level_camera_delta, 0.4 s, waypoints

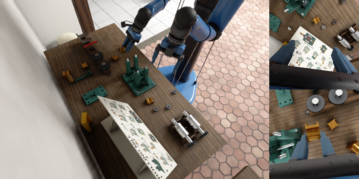R -63 718 758, -49 84 -23, -42 0 91, 33. L 125 574 485, -24 95 -21, 88 13 -46, 94. Base. Camera 880, -1 85 53, 100 1 0

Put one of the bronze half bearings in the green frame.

R550465437499485501467 L530507488501495500500 B500500500
